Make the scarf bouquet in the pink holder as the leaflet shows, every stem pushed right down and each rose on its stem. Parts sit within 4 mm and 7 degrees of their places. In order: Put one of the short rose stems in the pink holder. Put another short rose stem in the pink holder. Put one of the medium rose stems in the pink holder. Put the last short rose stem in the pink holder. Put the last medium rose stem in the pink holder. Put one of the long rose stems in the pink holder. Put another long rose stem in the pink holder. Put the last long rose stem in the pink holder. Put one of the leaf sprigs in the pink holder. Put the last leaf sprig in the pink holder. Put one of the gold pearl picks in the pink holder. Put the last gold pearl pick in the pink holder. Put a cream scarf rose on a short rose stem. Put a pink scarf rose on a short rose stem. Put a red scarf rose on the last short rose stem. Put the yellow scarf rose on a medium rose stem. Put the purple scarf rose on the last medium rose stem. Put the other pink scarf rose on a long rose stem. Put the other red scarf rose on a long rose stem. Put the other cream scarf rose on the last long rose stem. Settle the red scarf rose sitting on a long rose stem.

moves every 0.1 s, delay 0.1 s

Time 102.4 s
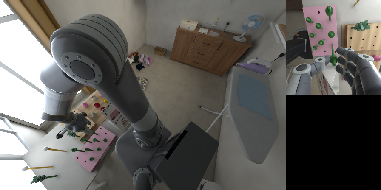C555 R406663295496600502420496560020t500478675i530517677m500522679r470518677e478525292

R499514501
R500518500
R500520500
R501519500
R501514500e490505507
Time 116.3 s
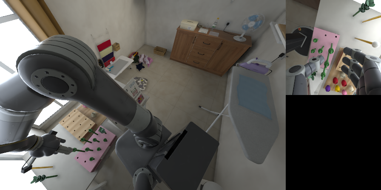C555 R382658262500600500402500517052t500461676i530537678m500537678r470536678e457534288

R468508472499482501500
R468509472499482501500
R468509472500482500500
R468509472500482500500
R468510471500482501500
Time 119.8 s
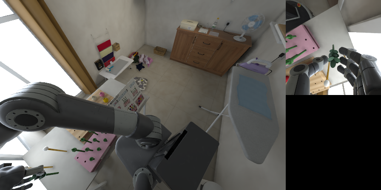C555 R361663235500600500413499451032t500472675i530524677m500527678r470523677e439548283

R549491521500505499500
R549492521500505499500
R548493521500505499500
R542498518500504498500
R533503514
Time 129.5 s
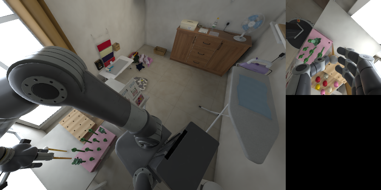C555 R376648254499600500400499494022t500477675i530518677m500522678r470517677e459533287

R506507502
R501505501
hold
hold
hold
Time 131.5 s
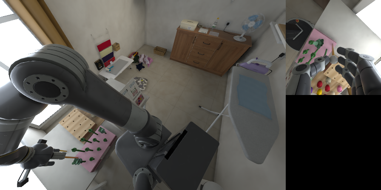C555 R379662255497600499400497494022t500477675i530518677m500522678r470517677e454536288

R501518500
R501514501
R501510501
R501505500
hold
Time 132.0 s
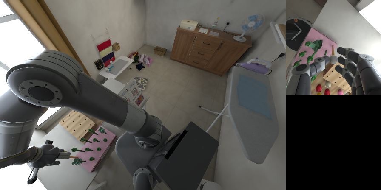C555 R380670255497600499400497494022t500477675i530518677m500522678r470517677e451538288

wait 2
Rt500501500m500496499
Rm500499500
Rt500499500i500501500m500501500r500501500
Rt500498500i500503500m500502500r500503500
Rt500496500i500504500m500503500r500504500
Rt500495500i500505500m500504500r500505500
Rt500492500i500510501m500508500r500511501
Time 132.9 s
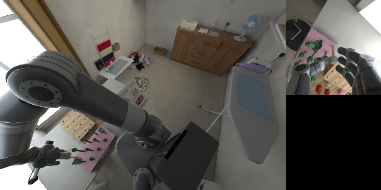C555 R380670255497600499400497494027t500474676i530521677m500525679r470520677e451538288

Rt500493500r500510501
hold
Rt500497500i500503500r500504500
Ri500502500m500500499
R500499500
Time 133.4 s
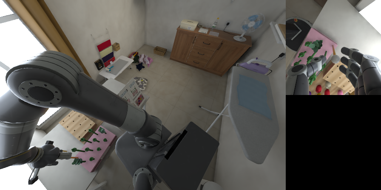C555 R380670255497600499400497494042t500467676i530531678m500532678r470531678e451538288

R500498500
R500493500
R500485500
R499471501
R495462502
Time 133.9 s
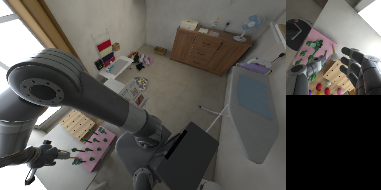C555 R379662255497600499400497494042t500466676i530531678m500531678r470531678e455535288

R480466506500502500500
R463477511500504499500
R453495514500506498500
R449509516500508498500
R450516516500508499500
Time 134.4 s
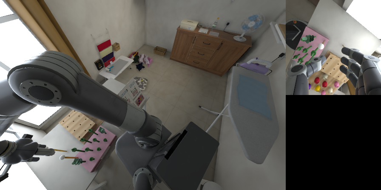C555 R360654260499600499400499503042t500466676i530531678m500531678r470531678e446542289

R453519515501507500500
R464523511501505500500
R476525507500503500500
R488520504
R496512502e495506504
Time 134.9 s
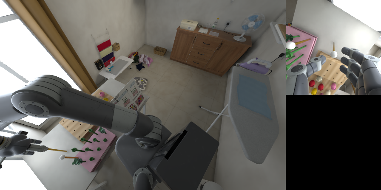C555 R343665266501600500401501511042t500466676i530531678m500531678r470531678e431558289

R500505500e499501504
R501502500
hold
hold
R501507500t500504500i500496500m500497500r500496500
R502514500t500512500i500488500m500489500r500488500
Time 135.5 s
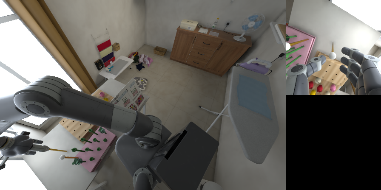C555 R342667266500600500401500511042t500466676i530531678m500531678r470531678e430559290

R502515500i500488500
R501511500t500507500i500498500m500494500r500494500
R500506500t500503499i500498499m500499500
Rt500503500i500497500m500498500r500497500
Rt500502500i500498500m500499500r500499500
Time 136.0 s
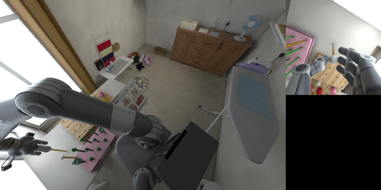C555 R343673265500600500401500511022t500477676i530522678m500522678r470521678e429561290

Rt500504499i500498500m500498500r500498500
Rt500505498i500499499m500497499r500498499
Rt500506498i500497499m500496499r500497499
R500499500t500504499
R501493500i500499500r500499500
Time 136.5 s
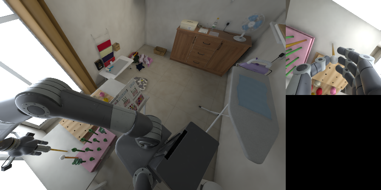C555 R343673266500600500401500511020t500479675i530518677m500523678r470517677e429561290

R501484501t500502500
R505473504
R511465507500501500500
R523466515500502500500
R535473522500502500500
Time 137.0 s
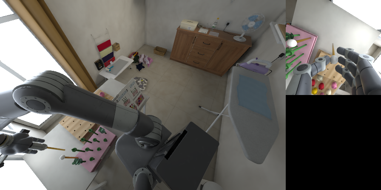C555 R348659269499600500401499513020t500479676i530518677m500523678r470517677e437551292

R541482527500503499500
R543489529500503499500
R543493529500504499500
R544493529500504499500
R545493529500504499500
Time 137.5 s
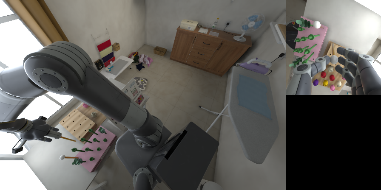C555 R371652285499600500402499519020t500479676i530518677m500523678r470517677e458535296

R545494529500504499500
R544494529500504499500
R543493529500504499500
R543494529500504499500
R543496528500503499500
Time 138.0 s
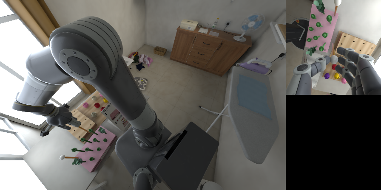C555 R396648301498600500404499526020t500479676i530518677m500523678r470517677e479525294

R537501524500502499500
R528505519
R516507511
R506507504
R501505501500501499500
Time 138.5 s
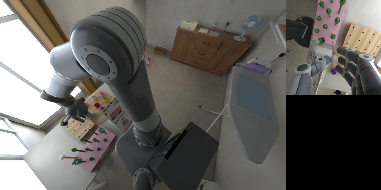C555 R409651309499600500404499528020t500479676i530518677m500523678r470517677e487523292

hold
hold
hold
R501504498501500500500
R502508497501500501500
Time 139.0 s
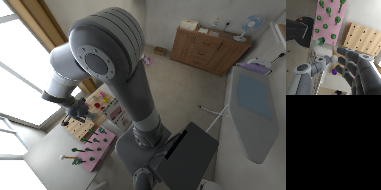C555 R409652309499600500404499529020t500479676i530518677m500523678r470517677e486523293

R502508497501500502500
R502507498
R502508499
R500508500
hold
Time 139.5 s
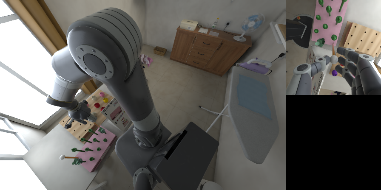C555 R410657308498600501404498529020t500479676i530518677m500523678r470517677e485523293

R500501500
hold
hold
R499500499
R499501498
R499504499
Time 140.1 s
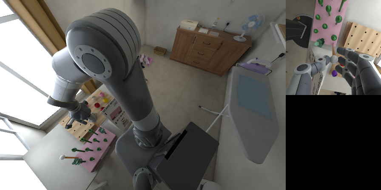C555 R409657308498600501404498529020t500479676i530518677m500523678r470517677e484523293

R500508500
R500514501
R501519501
R501520500
R500519500
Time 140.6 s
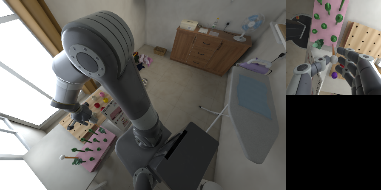C555 R409664308498600501404498529020t500479676i530518677m500523678r470517677e479525297

R500514501500500501500
R500509501
R501505500
hold
hold
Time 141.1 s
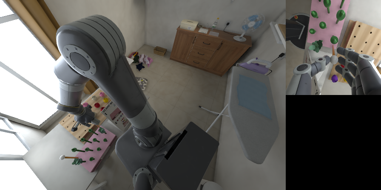C555 R409670308497600501404497529020t500479676i530518677m500523678r470517677e476527299

Rt500501499
Rt500501500m500499500
R500500500t500499500i500501500m500501500r500501500
Rt500498500i500503500m500502500r500503500
Rt500496500i500504500m500504500r500504500
Rt500495500i500505500m500505500r500505500
Rt500488500i500512500m500511500r500513500
Rt500481500i500520501m500518500r500520501
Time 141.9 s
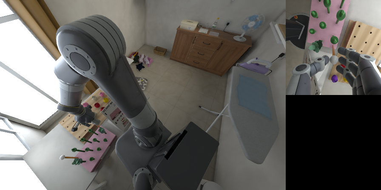C555 R409670308497600501404497529029t500475676i530522677m500527678r470522677e476527299

Rt500475500i500525501m500524500r500524501
Rt500480500i500520501m500517500r500520501
Rt500487500i500512500m500509500r500513500
hold
hold
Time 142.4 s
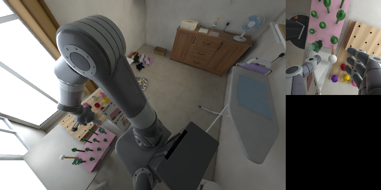C555 R409670308497600501404497529078t500449676i530549678m500550679r470549679e476527299

hold
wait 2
R500498500
R500493500
R500487500
R500476500
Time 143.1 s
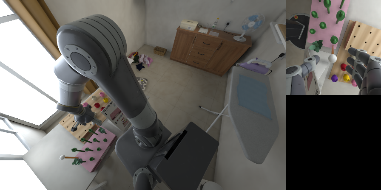C555 R409668308497600501404497529079t500448676i530550678m500550679r470551678e478526297

R498467503
R490474514
R481489525499502499500
R476510531499503498500
R476526531500504499500
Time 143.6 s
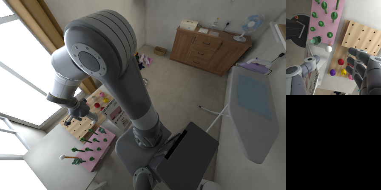C555 R403657316498600500405498531079t500448676i530550678m500551679r470551678e477526300

R476533530500505500500
R477534530500505500500
R477534530500504500500e469526528
R478535529501505500500e471528527
R479537527501505500500e471529523
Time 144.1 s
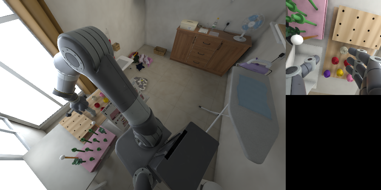C555 R390675332500600500408500539079t500448676i530550678m500551679r470551678e459540316

R481539524500504500500
R485543519500503501500
R489545514501502501500
R494540507
R498532502
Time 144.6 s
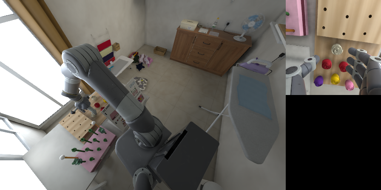C555 R382698343501600499410501544079t500448676i530550678m500551679r470551678e444557325

R500521500
R500511499
R500505499
hold
hold
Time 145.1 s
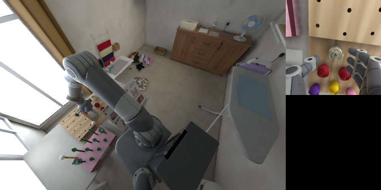C555 R382706343500600500410500544079t500448676i530550678m500551679r470551678e442561326

hold
R499506501t500508500i500492500m500492500r500492500
R497513501t500512500i500488500m500488500r500488500
R496518501t500512500i500488500m500488500r500488500
R497518501t500512500i500488500m500487500r500488500
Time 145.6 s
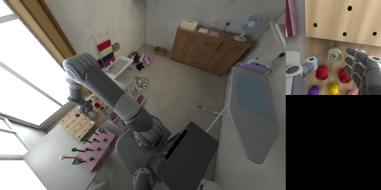C555 R381711343501600500410501544061t500457676i530541678m500541679r470541678e439564327

R498514500t500512500i500488500m500487500r500487500
R499510499t500512500i500487500m500496500r500487500
Rt500500499i500487500m500502500r500487500
R501503500t500498499i500487500m500501499r500488500
Rt500505498i500500499m500493498r500500499
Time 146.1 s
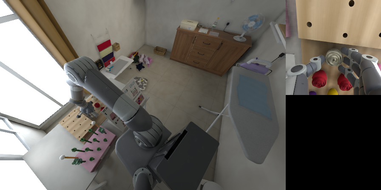C555 R380715344500600500410500544052t500462676i530526679m500537679r470523679e437567327

Rt500512498i500500499m500492499r500502499
Rt500516497i500500498m500492499r500502498
Rt500513498i500497499
R499500500i500496498m500491498
R499494500
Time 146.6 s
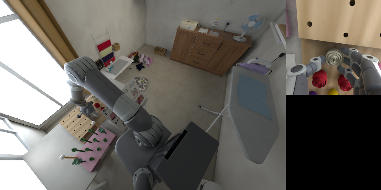C555 R380715344500600500410500544048t500465676i530528678m500537679r470523677e437567327

R499486500i500495498m500490498
R500472500
R501460500
R501452500
R500448500
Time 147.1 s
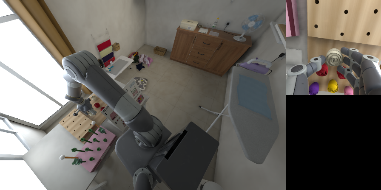C555 R380698343500600500410500544048t500466676i530529678m500537679r470523676e444556324

R500447500
R500448499
R502451497499499499500
R505456493499497499500
R508464490500491500500
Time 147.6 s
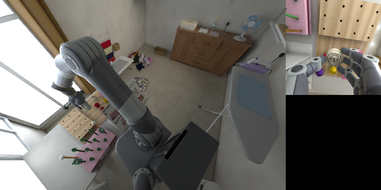C555 R381671342500600500409500542048t500466676i530529678m500537679r470523676e457542317

R510472488500485500500
R512478485500482499500
R513481483500482499500
R515483481500482499500
R516485480500482500500
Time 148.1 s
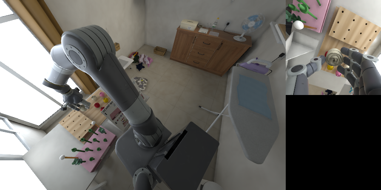C555 R388658333500600501401500511048t500466676i530529678m500537679r470523676e467534311

R516488479499482500500
R517490478499482499500
R518492477500483499500
R518493477500483500500
R518494477499482500500
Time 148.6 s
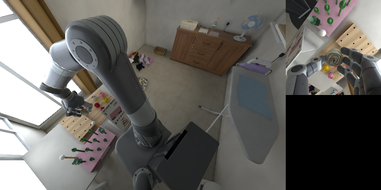C555 R398653321499600501403499476048t500466676i530529678m500537679r470523676e478527304

R518496477499482499500
R518497477500482499500
R518498477500482500500
R518499477499483500500
R518500477499483500500
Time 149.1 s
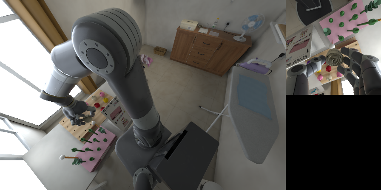C555 R408651308499600500417499444048t500466676i530529678m500537679r470523676e487523295

R518501477500482500500
R518502476500482499500
R518505477499482499500
R517508478499482500500
R517510479500482500500
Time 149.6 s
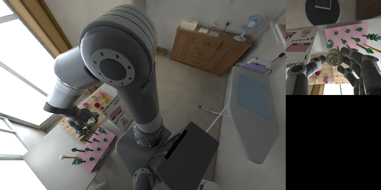C555 R418654295499600499441499419048t500466676i530529678m500537679r470523676e494521287

R516513479500483500500
R514517481499483500500
R512522485499483500500
R510530489500488500500t500509498i500495499m500488497
R508536491500493500500
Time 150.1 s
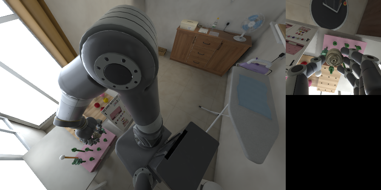C555 R425665286499600499468499405048t500466676i530529678m500537679r470523676e490522288

R504536494
R501533497499499500500
R501523499
R501513500
hold
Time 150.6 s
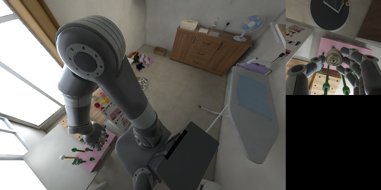C555 R427680284500600498471498404048t500466676i530529678m500537678r470523676e476526297

hold
hold
hold
R500500500
R499502501
R498505501
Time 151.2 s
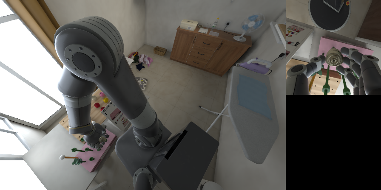C555 R426681284500600498471498404048t500466676i530529678m500537678r470523676e475527297

R498506501
R499505501
R500505500
R500505500
R500505500
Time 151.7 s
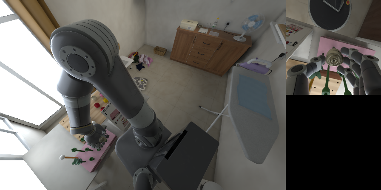C555 R426684284500600498471498404048t500466676i530529678m500537678r470523676e472528298

R500505500
R500505500
R500505500
R500506501
R500506501
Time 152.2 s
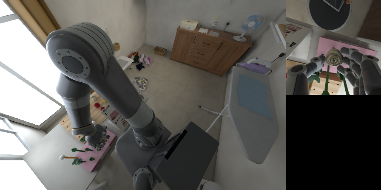C555 R426687285500600498471498404048t500466676i530529678m500537678r470523676e468530299

R500505501
R500505500
R500505500
R500503500
R500500500
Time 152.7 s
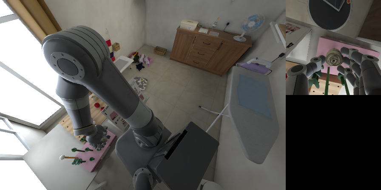C555 R426690285500600498471498404048t500466676i530529678m500537678r470523676e466531299

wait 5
Rm500489498
Rt500504499i500498500m500495499
Rt500499500i500501500m500501500
Rt500498500i500502500m500502500r500502500
Rt500497500i500503500m500503500r500503500
Rt500496500i500504500m500503500r500505500
